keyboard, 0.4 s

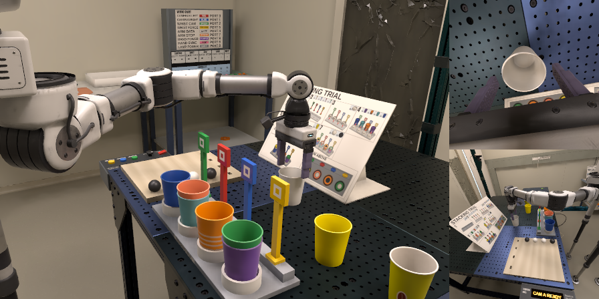R 187 388 921, 0 100 0, -50 0 87, 90. Base. Camera 492, 0 35 94, 100 -1 0

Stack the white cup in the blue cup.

> f11 x21
